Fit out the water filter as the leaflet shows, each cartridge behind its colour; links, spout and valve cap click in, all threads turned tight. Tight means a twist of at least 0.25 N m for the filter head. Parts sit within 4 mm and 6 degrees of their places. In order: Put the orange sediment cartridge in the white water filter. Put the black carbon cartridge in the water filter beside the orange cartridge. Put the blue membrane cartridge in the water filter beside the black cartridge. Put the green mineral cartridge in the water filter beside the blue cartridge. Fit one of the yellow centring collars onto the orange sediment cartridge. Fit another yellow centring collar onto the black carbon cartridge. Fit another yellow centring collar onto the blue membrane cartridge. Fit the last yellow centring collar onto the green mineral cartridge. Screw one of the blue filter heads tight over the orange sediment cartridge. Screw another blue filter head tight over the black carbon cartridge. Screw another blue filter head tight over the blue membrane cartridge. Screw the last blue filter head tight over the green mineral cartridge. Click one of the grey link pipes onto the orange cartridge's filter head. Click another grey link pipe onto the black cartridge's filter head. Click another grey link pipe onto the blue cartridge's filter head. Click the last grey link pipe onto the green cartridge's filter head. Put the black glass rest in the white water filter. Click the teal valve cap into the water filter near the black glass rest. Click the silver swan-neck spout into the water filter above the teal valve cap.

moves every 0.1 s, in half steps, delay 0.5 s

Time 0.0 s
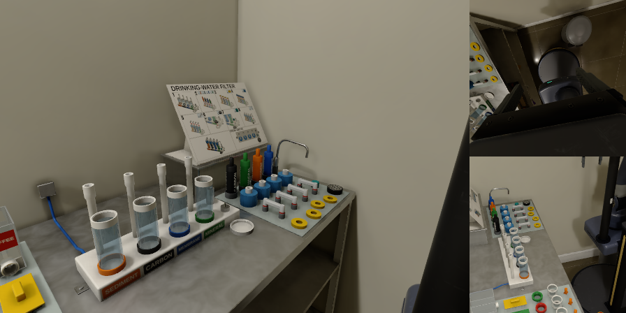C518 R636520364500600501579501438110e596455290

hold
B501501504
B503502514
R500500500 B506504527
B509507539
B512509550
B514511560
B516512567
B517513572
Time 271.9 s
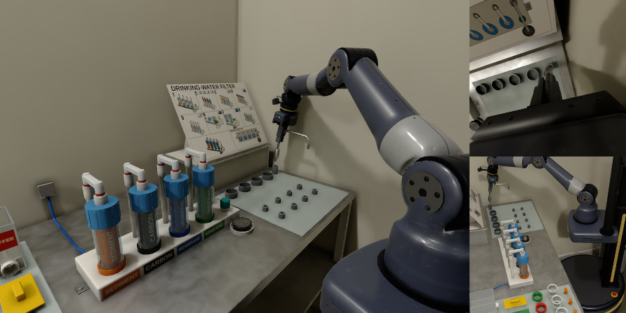C518 R546567512483597516568500574009e574497421

R427500404495498497500
R429500403495500497500
R427500404497500497500
R425500405497500497500
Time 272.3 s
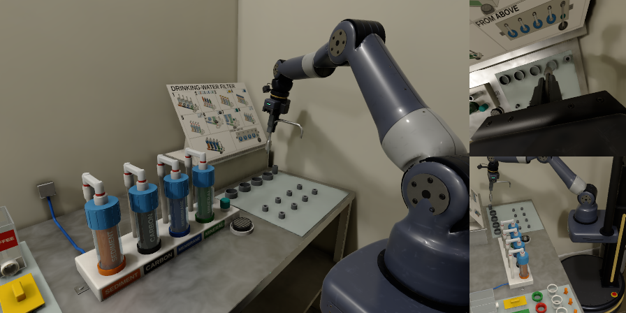C518 R533556496484598515568500573009e569483409

R425500405495500497500
R424500403
R427500404497500497500
R430502407497500497500
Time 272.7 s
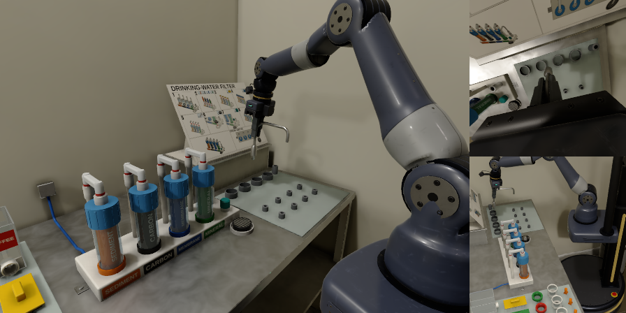C518 R516556475487598512568500574009e563475397

R435506416
R444510426497498499500
R462514449
R477516469498500501500
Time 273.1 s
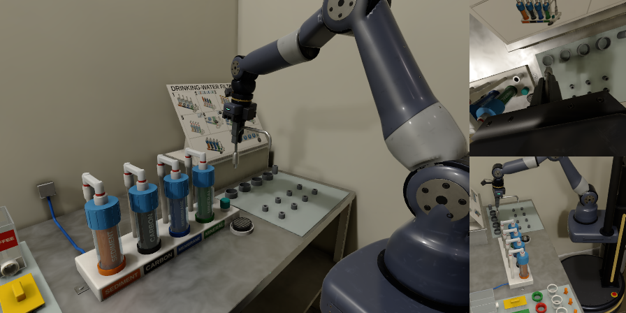C518 R499556454489599510567500574009e557471386

R491510486
hold
hold
hold
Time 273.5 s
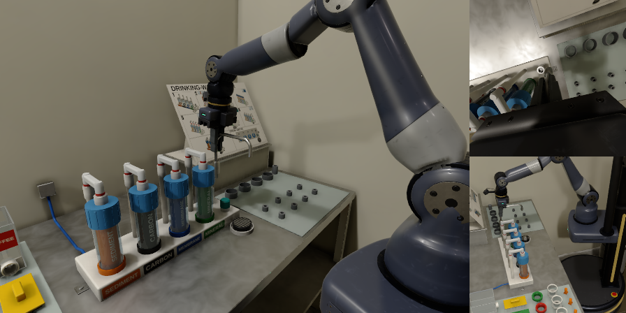C518 R485558435491599508567500574009e550470379

hold
hold
R504498501
hold
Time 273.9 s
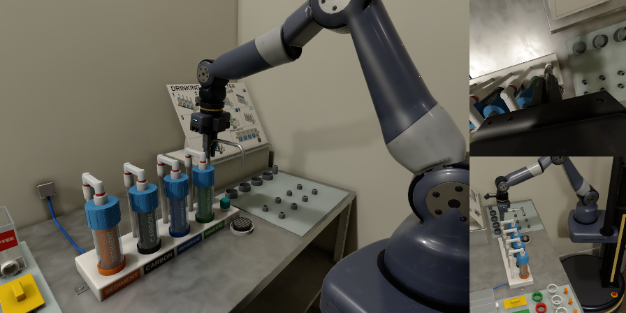C518 R481560431491599507567501574009e548471378

R503498501
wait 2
R504510499
R504522499
R502528499
R502528499
R502528499
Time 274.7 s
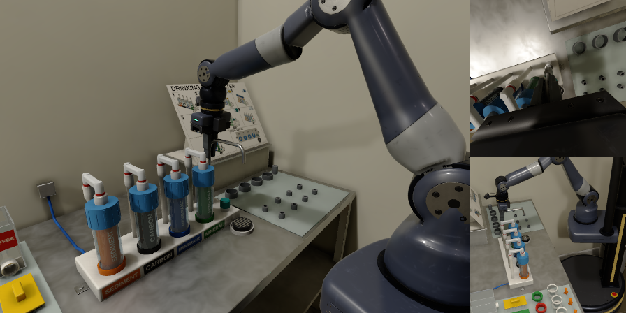C518 R481560431491599507567501574009e548471379

R502526499
R502528499
R504536499
R504538499
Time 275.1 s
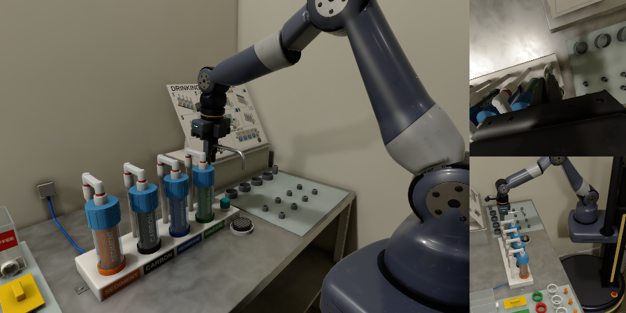C518 R482566431491599507567501574009e547472379

hold
hold
R504524499
R504510499
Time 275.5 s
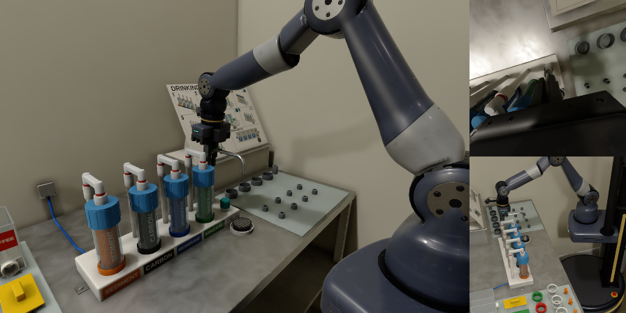C518 R481568432491599507567501574009e546473381

R504502499
R504494499
hold
hold
R504498499500500500500
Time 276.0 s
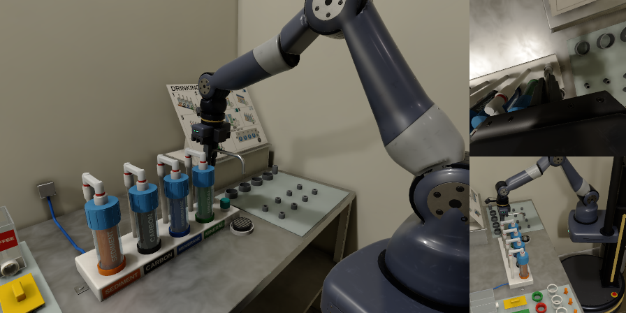C518 R481568432491599507567501574009e546473381

hold
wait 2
R502498499
hold
hold
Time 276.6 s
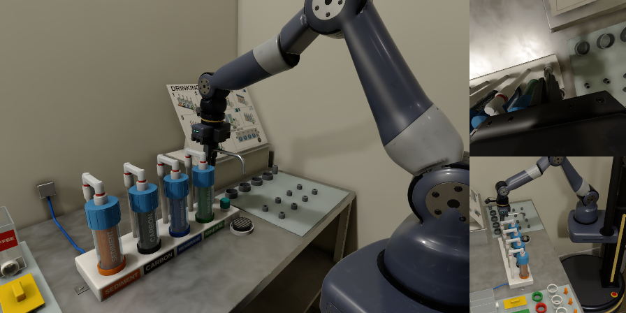C518 R481568432491599507567501574009e547473380

hold
R502498499500500500517
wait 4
R504486499
R504466499
R502438499
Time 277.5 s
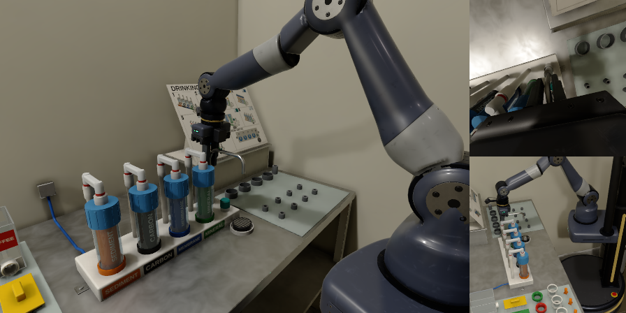C518 R481568432491599507567501574023e546473380

R502412499
R512398498
R528390497
R553418495
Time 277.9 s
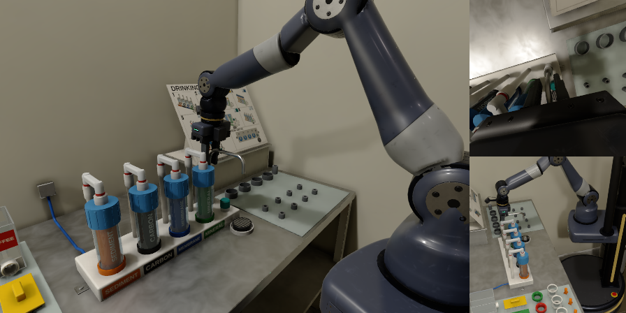C518 R482566431491599507567501574026e547472380

R578466494
R578496494
R559504494
R533504498
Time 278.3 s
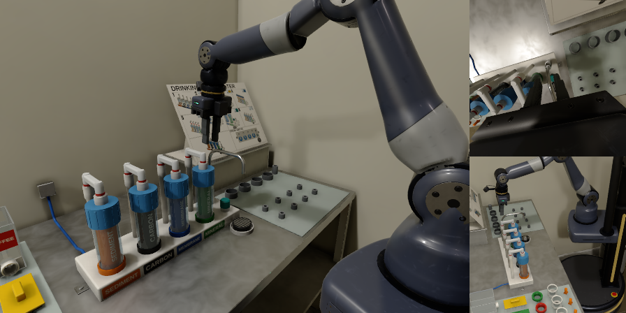C518 R483546431491599507567501574026e551468377

R515502499
hold
R502500499
hold
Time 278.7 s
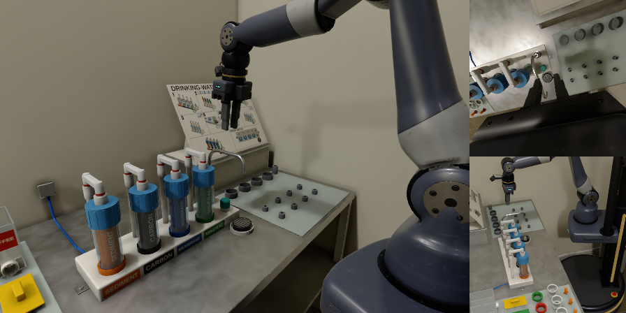C518 R498539430491599507567501574026e562462371

hold
hold
R500500500
hold
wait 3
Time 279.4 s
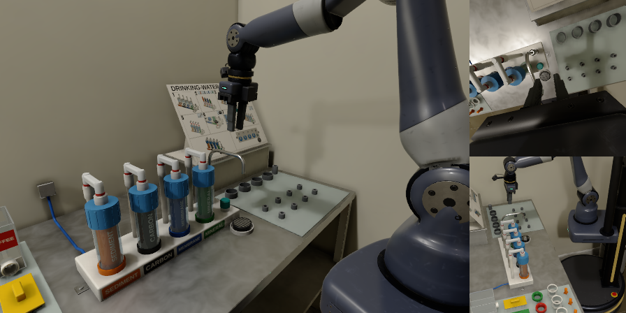C518 R500540430491599507567501574026e565461369

hold
hold
hold
hold
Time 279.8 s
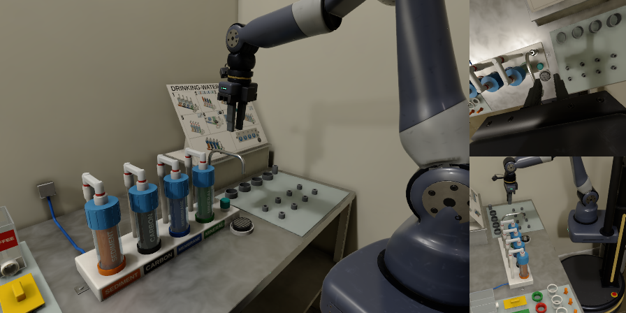C518 R500540430491599507567501574026e565461370

hold
hold
hold
hold
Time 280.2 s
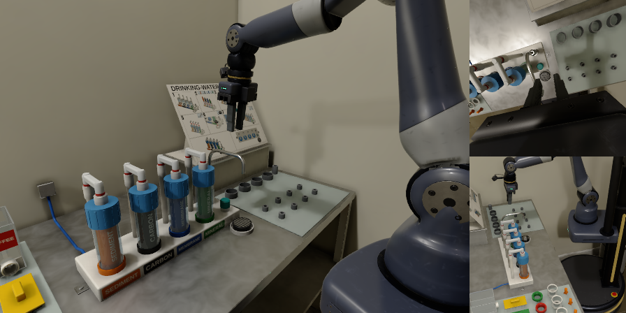C518 R500540430491599507567501574026e565461370

hold
hold
hold
hold
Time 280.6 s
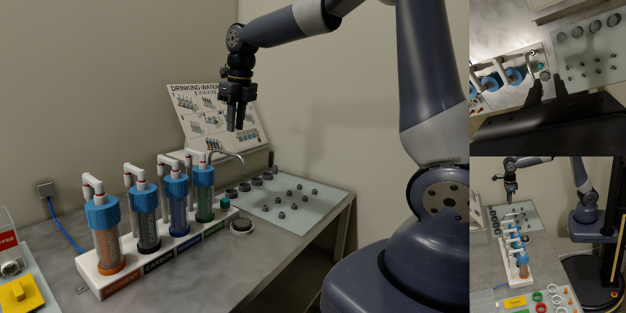C518 R500540430491599507567501574026e565461370

done
